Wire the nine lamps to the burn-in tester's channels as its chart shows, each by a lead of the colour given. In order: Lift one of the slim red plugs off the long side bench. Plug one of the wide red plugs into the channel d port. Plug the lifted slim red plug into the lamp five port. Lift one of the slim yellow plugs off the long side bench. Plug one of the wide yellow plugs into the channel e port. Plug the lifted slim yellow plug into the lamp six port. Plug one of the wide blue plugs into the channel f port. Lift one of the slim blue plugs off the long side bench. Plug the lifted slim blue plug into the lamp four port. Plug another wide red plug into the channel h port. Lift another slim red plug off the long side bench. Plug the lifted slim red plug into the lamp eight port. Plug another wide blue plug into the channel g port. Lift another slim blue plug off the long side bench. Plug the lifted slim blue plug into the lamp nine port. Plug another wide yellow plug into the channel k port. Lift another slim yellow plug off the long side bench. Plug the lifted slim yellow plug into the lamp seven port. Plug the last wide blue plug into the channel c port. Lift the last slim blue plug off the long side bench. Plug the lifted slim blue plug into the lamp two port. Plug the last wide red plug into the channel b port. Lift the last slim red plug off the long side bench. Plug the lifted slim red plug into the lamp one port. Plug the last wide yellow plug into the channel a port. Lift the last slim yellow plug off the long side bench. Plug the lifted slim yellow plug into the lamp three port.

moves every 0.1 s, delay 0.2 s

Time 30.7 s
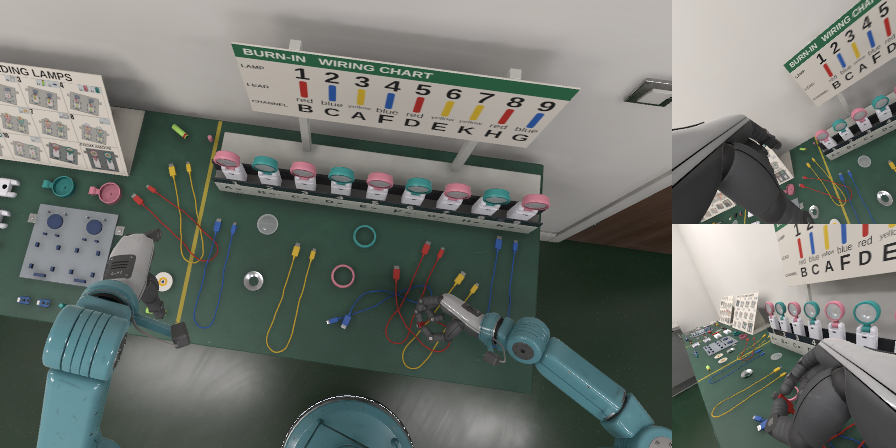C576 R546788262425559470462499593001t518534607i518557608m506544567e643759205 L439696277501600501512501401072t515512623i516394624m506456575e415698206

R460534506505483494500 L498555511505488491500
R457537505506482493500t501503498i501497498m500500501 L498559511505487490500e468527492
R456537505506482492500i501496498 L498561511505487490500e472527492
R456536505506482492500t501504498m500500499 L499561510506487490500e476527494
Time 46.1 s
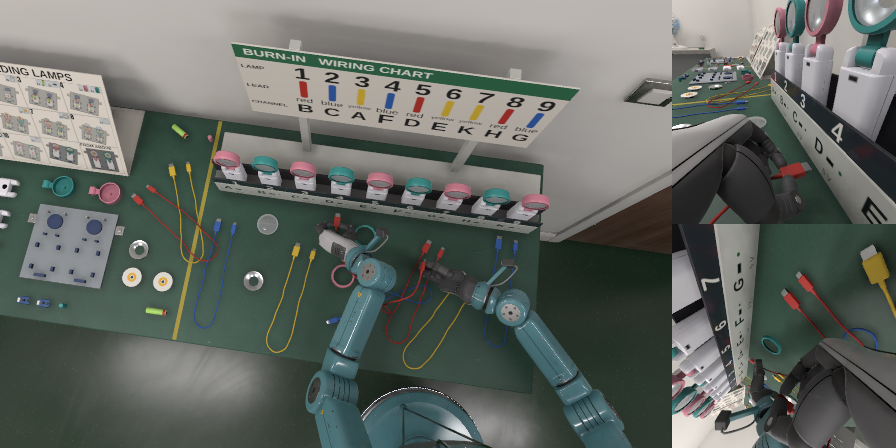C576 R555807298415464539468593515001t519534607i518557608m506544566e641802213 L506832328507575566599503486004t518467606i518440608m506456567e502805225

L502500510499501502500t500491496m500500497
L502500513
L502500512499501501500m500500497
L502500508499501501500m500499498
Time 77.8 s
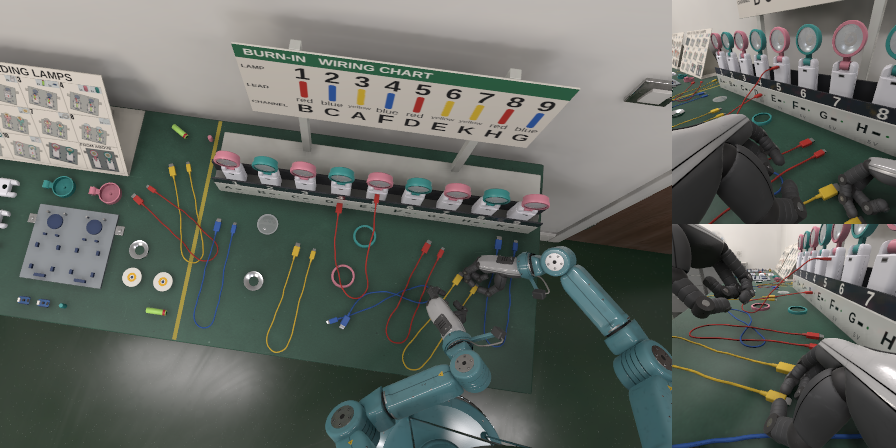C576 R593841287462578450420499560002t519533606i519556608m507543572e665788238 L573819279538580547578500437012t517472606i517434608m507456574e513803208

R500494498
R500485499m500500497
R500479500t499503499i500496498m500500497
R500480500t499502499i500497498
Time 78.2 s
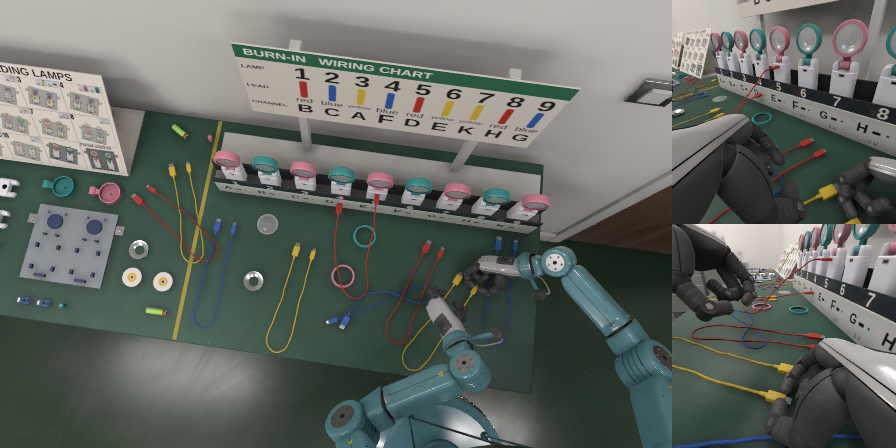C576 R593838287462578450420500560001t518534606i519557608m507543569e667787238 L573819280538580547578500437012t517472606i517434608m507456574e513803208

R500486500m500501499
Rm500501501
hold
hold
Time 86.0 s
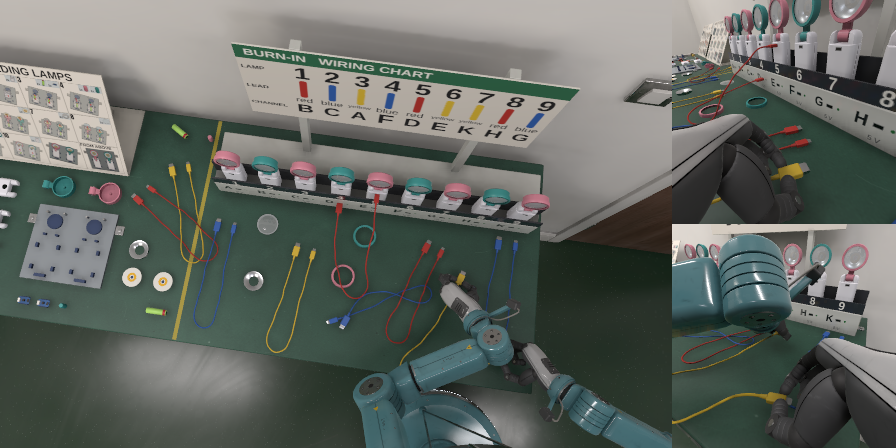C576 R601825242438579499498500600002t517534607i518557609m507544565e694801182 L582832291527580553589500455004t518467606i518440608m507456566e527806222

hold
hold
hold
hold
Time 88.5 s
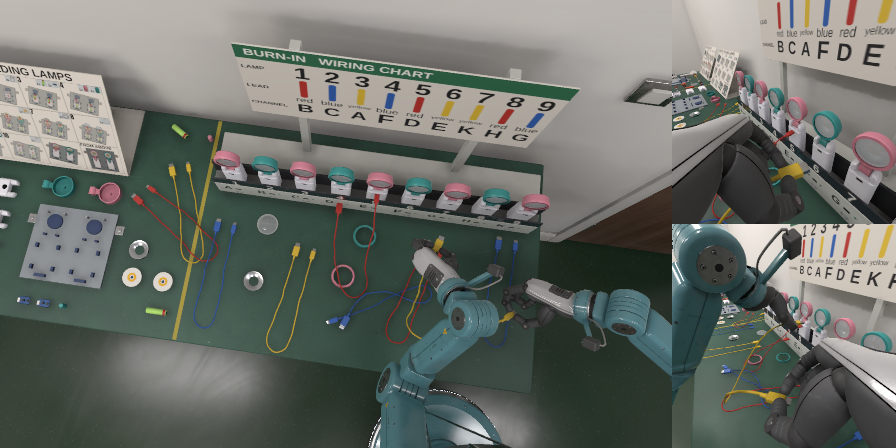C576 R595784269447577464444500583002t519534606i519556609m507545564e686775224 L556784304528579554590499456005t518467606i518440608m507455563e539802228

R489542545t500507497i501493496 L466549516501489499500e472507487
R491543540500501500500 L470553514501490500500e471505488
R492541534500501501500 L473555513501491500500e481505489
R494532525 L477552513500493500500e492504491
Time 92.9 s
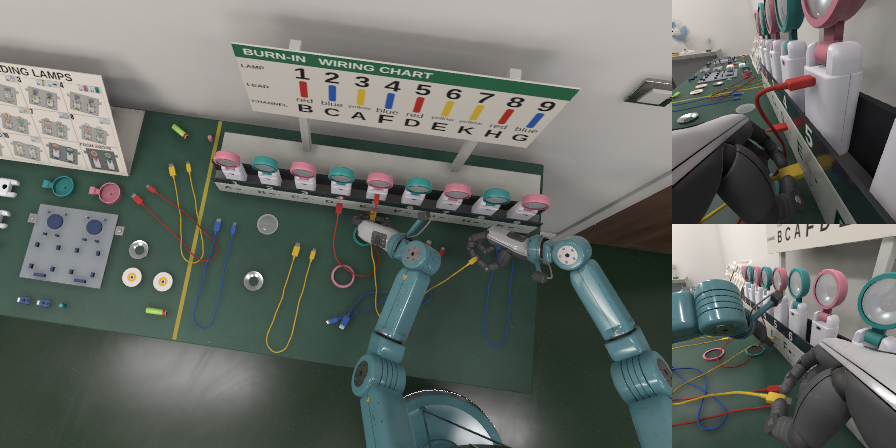C576 R587814301444575465445498583002t518534606i519557608m507545566e656775233 L529832332503582557599503490004t518467606i519441608m507455563e527798234

Lt502485492i502515491
L501499503t502483491i502517490
Lt503481489i504519488
Lt503479488i504520487
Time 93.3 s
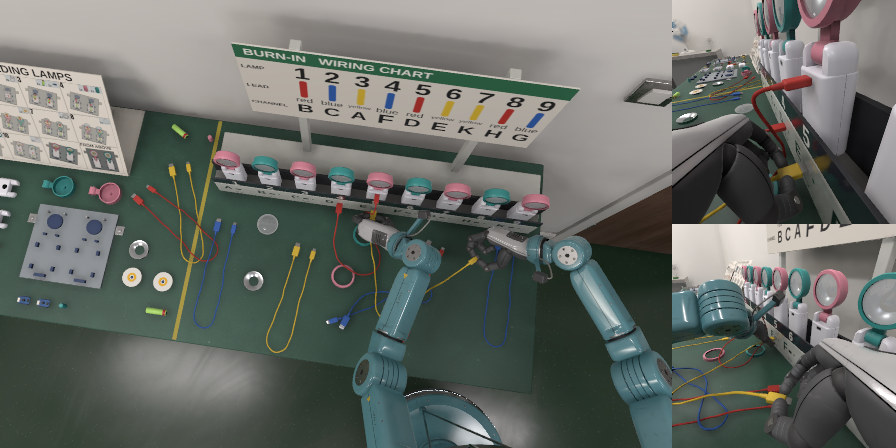C576 R587814301444575465445498583002t518534606i519557608m507545566e656775233 L529832333503582557600503490004t517467606i519441608m507454563e527797234

Li504520486
L500500503499501500500
L500499504498502500500
L501499505
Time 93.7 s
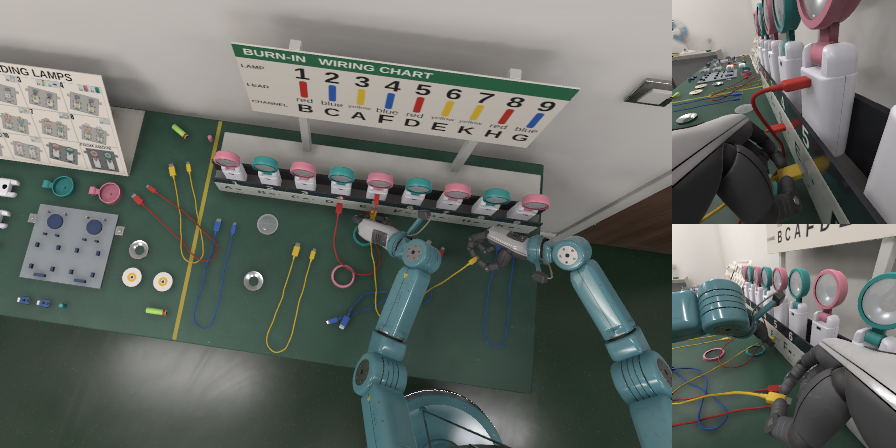C576 R587814301444575465445498583002t518534606i519557608m507545566e656775233 L529831333503582557600503490004t516467606i518440609m507454563e527797234

L502500506
L502500505
hold
hold
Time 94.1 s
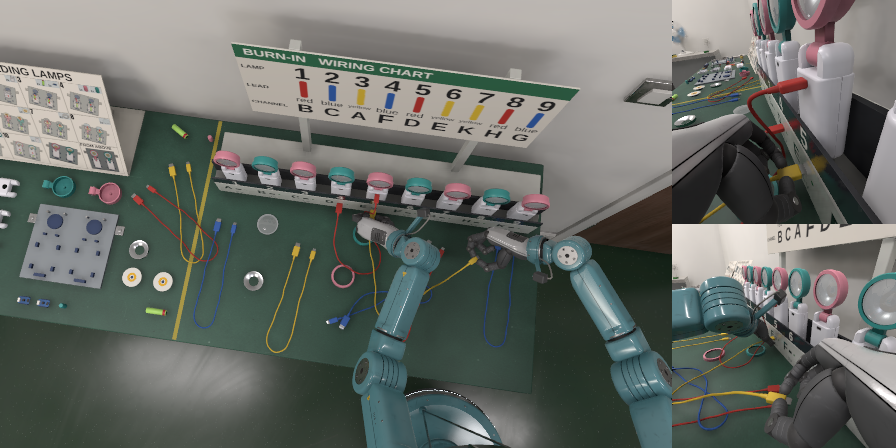C576 R587814301444575465445498583002t518534606i519557608m507545566e656775233 L528831333504583555599503489004t515467606i518440609m507454563e527796235

hold
hold
hold
hold
L502499504498498499500
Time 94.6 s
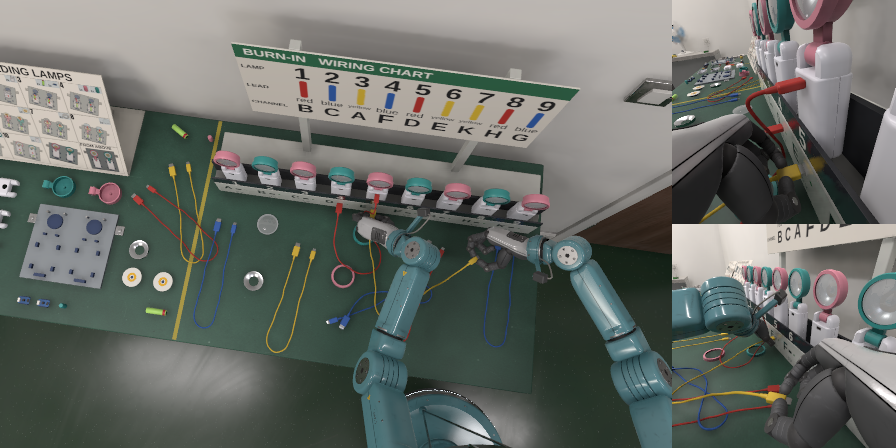C576 R587814301444575465445498583002t518534606i519557608m507545566e656775233 L529831334504583555599503489004t515466606i518440609m507454563e527796235

L503499504497497499500
L503499505498498499500
L503500506
hold
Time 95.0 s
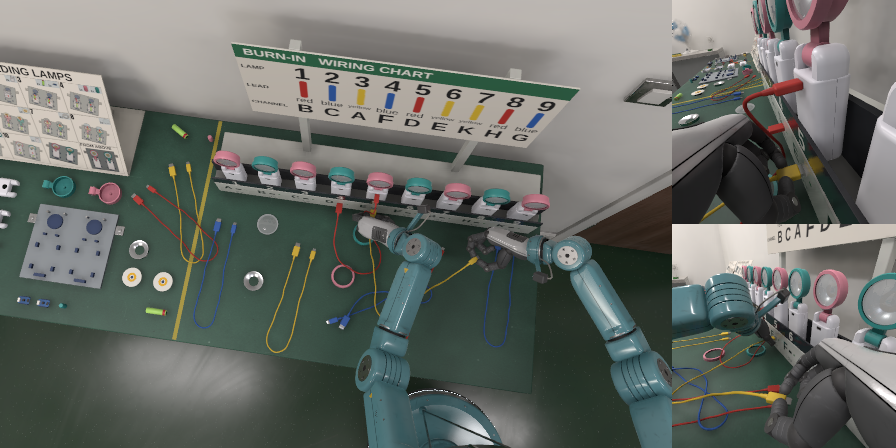C576 R587813301444575465445498583002t518534606i519557608m507545566e656775233 L529831334503585553600501492004t515466606i518440609m507454563e529795237

L503499507
hold
hold
hold
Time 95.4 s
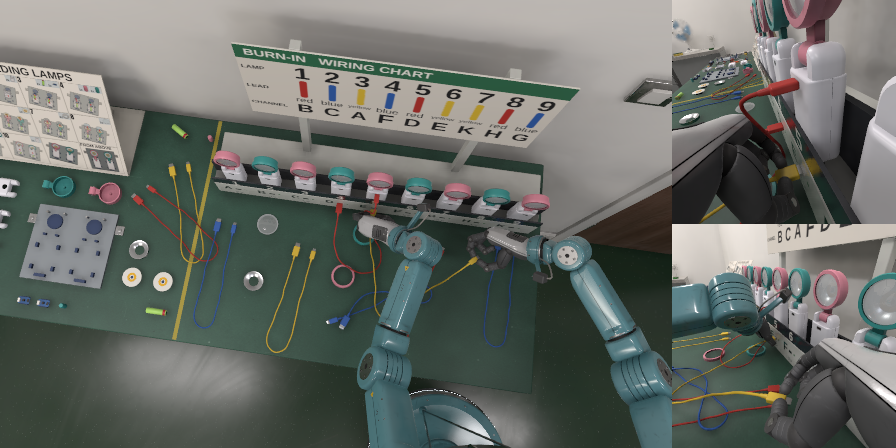C576 R587813301444575465445498583002t518534606i519557608m507545566e656775233 L529831334503585553600501493004t514466606i518440609m507454563e530794238

hold
hold
hold
L502500502
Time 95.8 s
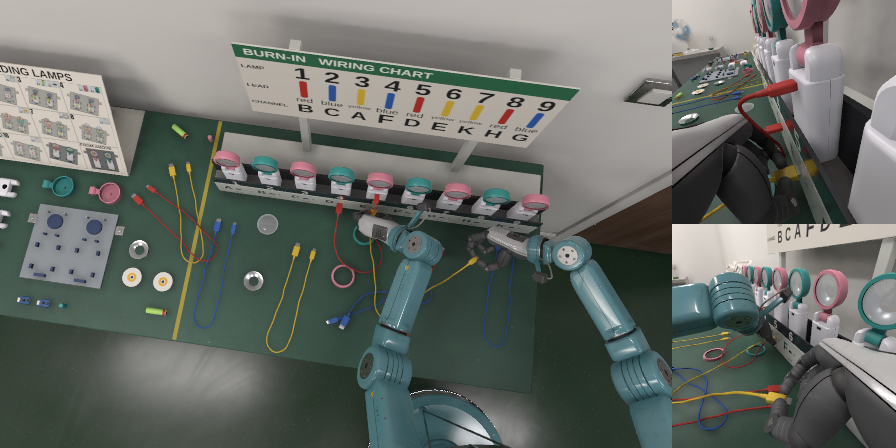C576 R587814301444575465445498583002t518534606i519557608m507545566e656775233 L529831335503585553600501493004t514466606i518440609m507454563e530794238

L501500501
L501501501t505486493i503514491m500501503
Lt503498498i500501496m500501506
L501500501t502506500i499492499m499501509
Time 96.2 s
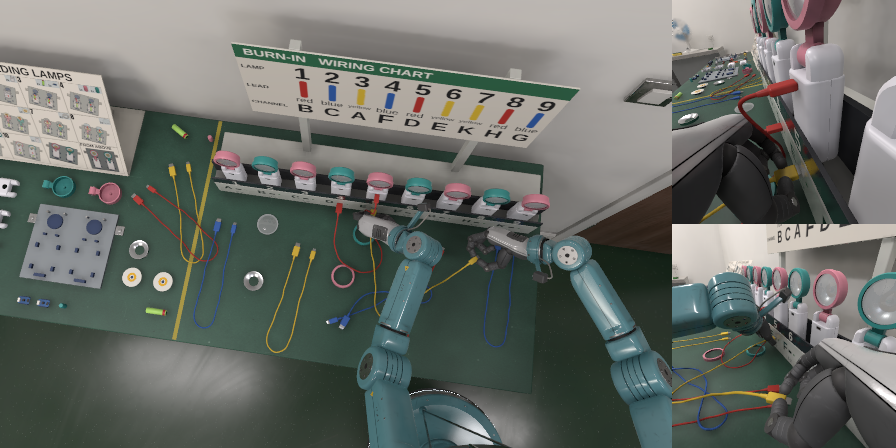C576 R587814301444575465445498583002t518534606i519557608m507545566e656775233 L529831334503585553600501492004t515466606i518440609m507455563e529794238

Lt502508500i499490499
R500500500 Lt502509502i499491501m500501505
Lt501505501m500501503
Lt500501500m500500502
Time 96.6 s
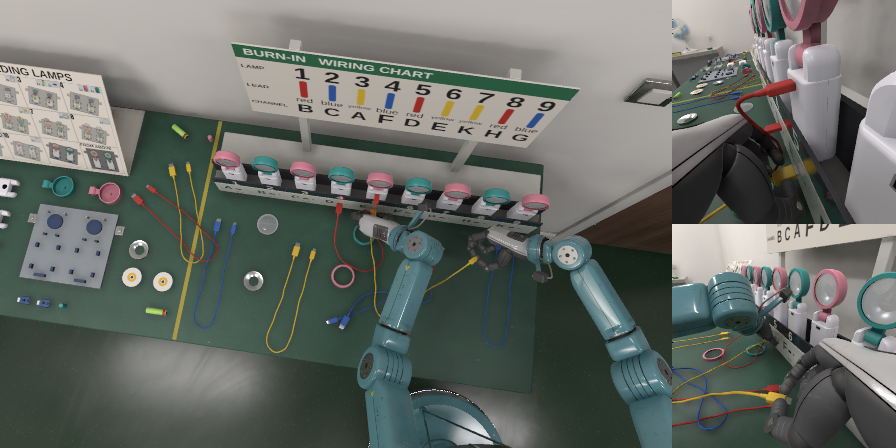C576 R587814301444575465445498583002t518534606i519557608m507545566e656775233 L529831335503585553600501492015t517474606i517431607m506456572e530794238

L500501499
L499502497501501500500i500501500
L498502495501502500500
L498503492501504499500
L498504490502505499500i500501500
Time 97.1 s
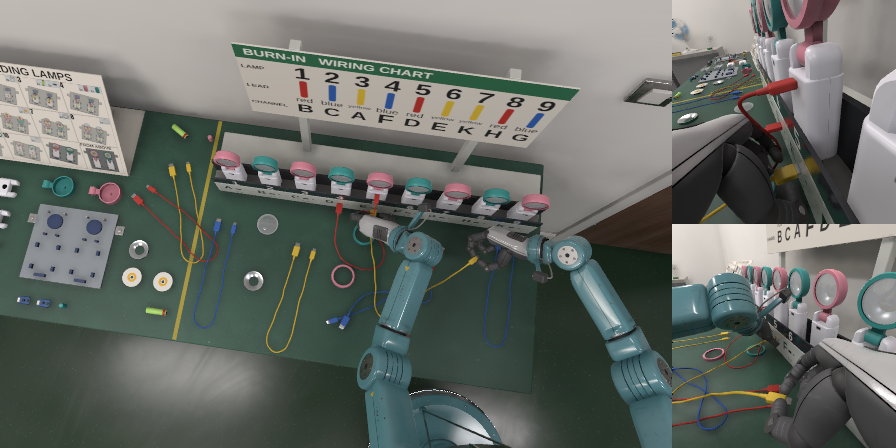C576 R587814301444575465445498583002t518534606i519557608m507545566e656775233 L529832334504584554600501492017t517475606i517430608m506456574e529795237

L497504490502504499500
L498503493501503499500
hold
L500501499
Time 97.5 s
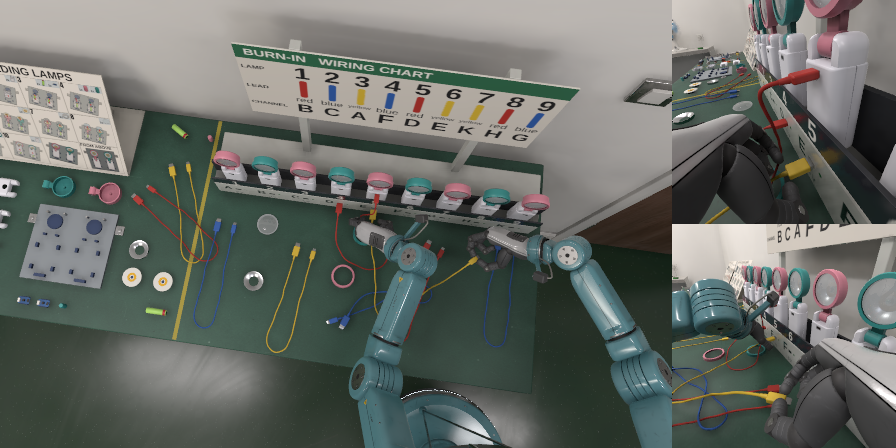C576 R587814301444575465445498583002t518534606i519557608m507545566e656775233 L528833330508583555599500486016t517475606i517431607m506456574e525799232

hold
hold
L501500500
Lt500498500i500503500
L501500499t500496500i500505500
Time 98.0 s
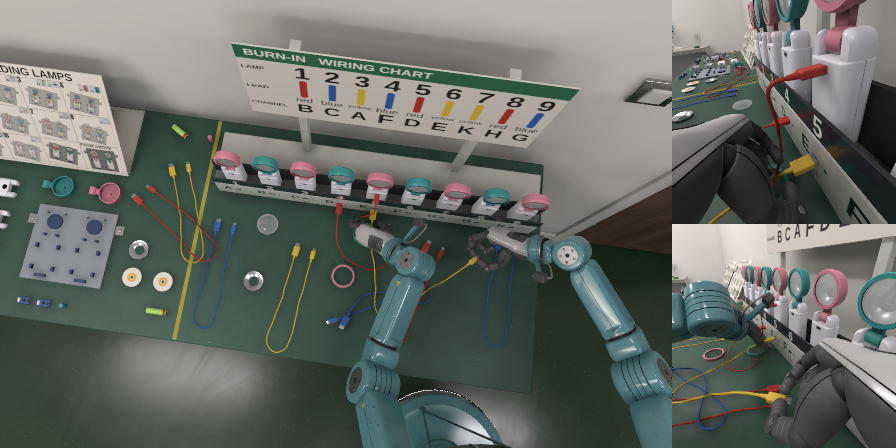C576 R587814301444575465445498583002t518534606i519557608m507545566e656775233 L528833329509583555599500484016t517475606i517431607m506456574e524800230

hold
Lt501497500i501505500
Li501505500
Lt500498500i500505500
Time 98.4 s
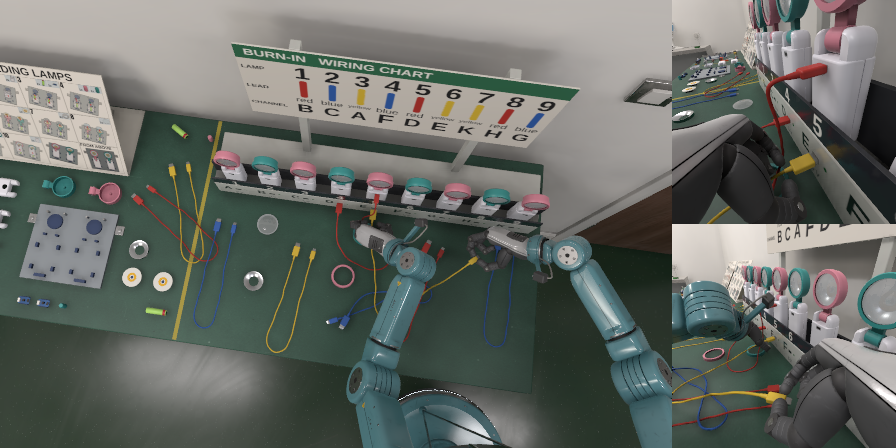C576 R587814301444575465445498583002t518534606i519557608m507545566e656775233 L529833329509583555599500484010t517471606i518436608m506456574e524800230

Lt500497500i500505500
Lt500497500i501505500
Lt500497500i501505500
Lt500497500i501505500
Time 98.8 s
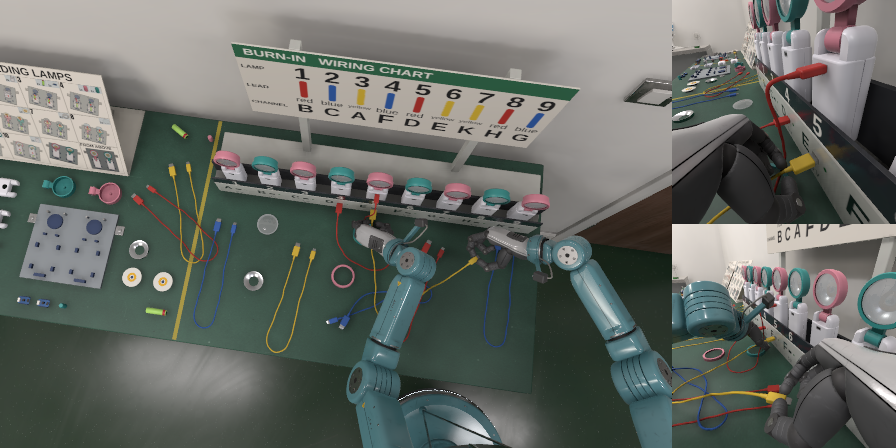C576 R587814301444575465445498583002t518534606i519557608m507545566e656775233 L529833329509583555599500484003t518468606i518442608m506456574e524800230

Lt500496500i500505500
Li500505500
Lt500496500i500501500
Lt501498498i501503498
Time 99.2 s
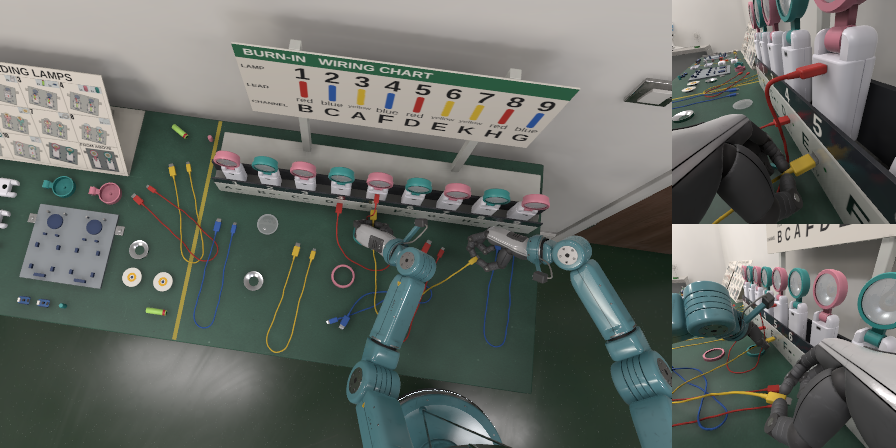C576 R587814301444575465445498583002t518534606i519557608m507545566e656775233 L529833329509583555599500484000t518464607i519447608m506456574e524800230

Lt501492495i502509494m500500497
Lt502487492i503513491
L500500501i503513491m500500497
L500499501i503512492m500500497
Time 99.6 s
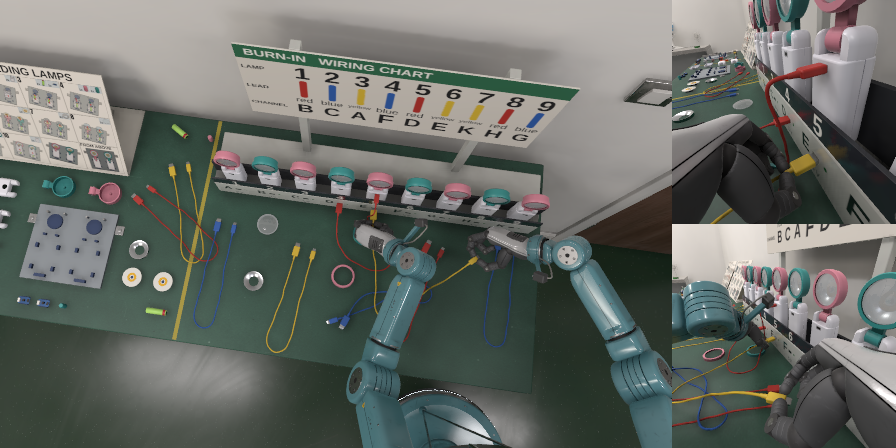C576 R587814301444575465445498583002t518534606i519557608m507545566e656775233 L528833329509583555599500484000t518463606i519449607m506456572e524800230

L500497502t501489495i502511494m500500497
L500498503t502488494i503511493m500500497
L501499504i503512492m500500497
L501499504t502487493i503513492m500500497
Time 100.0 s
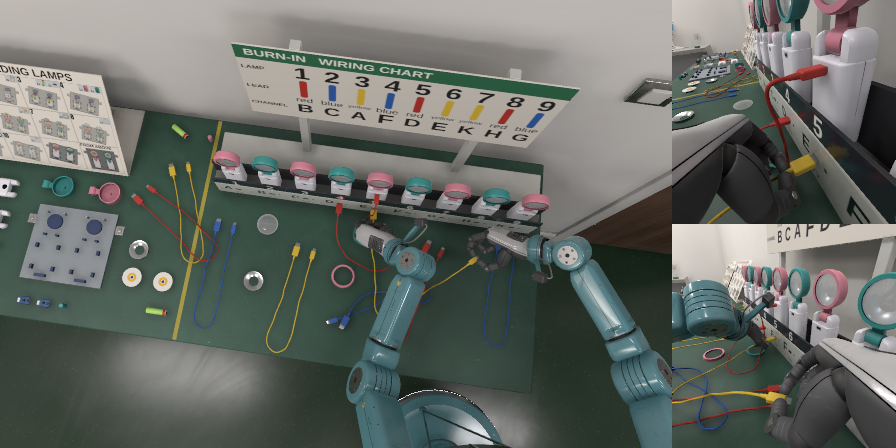C576 R587814301444575465445498583002t518534606i519557608m507545566e656775233 L528833329509583555599500485000t517463605i519449607m506456569e524800230

L501499505m500500497
L501499505
Lm500499498
hold
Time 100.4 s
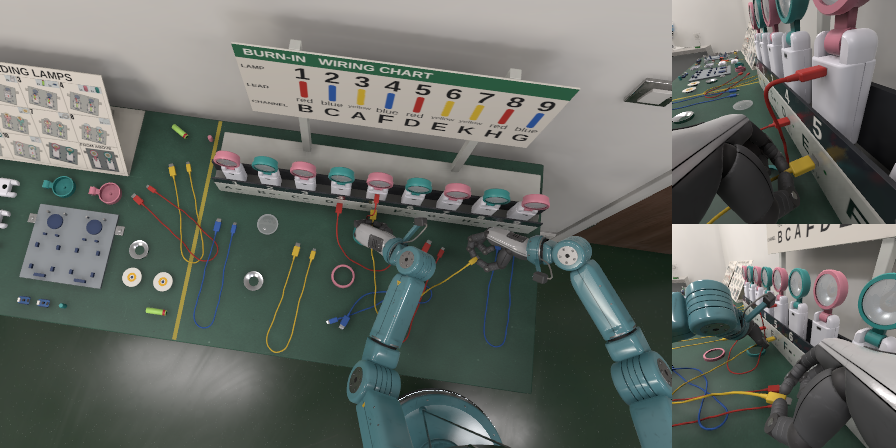C576 R587813301444575465445498583002t518534606i519557608m507545566e656775233 L528833330509583555599500485000t517462605i519449607m506456565e524800231

hold
L501499505501503500500
L500500506501504500500
L500500506500503500500
L502499507500502500500
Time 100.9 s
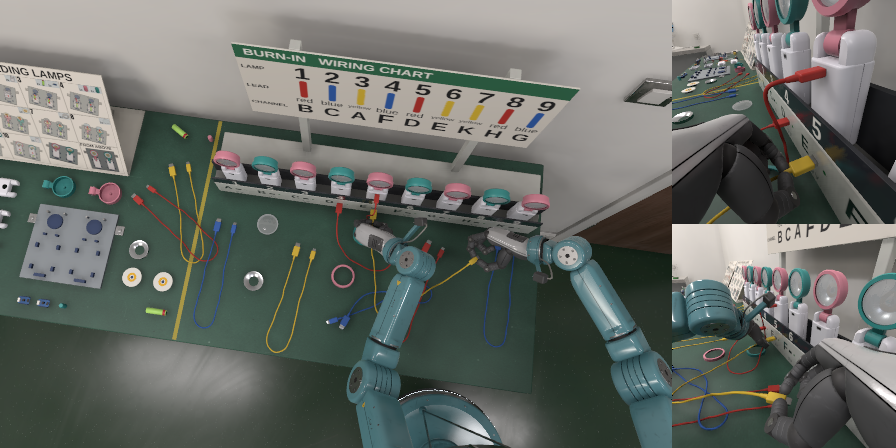C576 R587813301444575465445498583002t518534606i519557608m507545566e656775233 L528833330510583556598500483000t517462605i519449607m506455564e523800230

hold
L503499506
hold
hold
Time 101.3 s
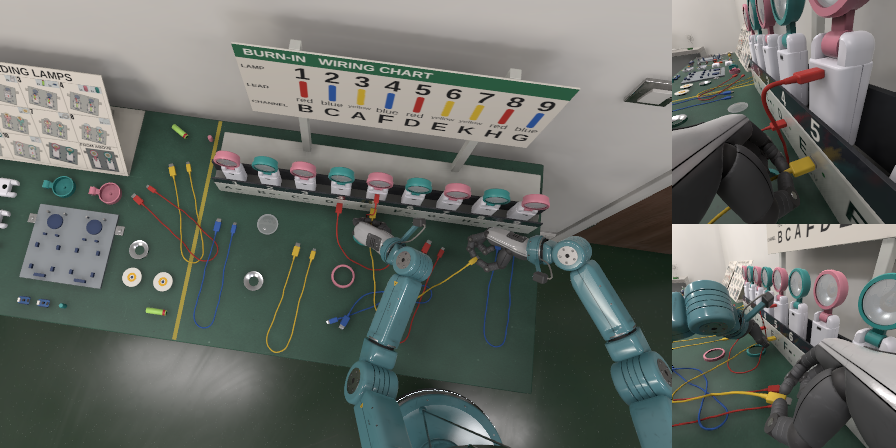C576 R587814301444575465445498583002t518534606i519557608m507545566e656775233 L528833331511583555598500481000t517462605i519449607m506455564e523800231

L502500502
L501500501i503512492m500500499
L501500501t502493497i501505495m500500502
Lt501504500i499492499m500501505
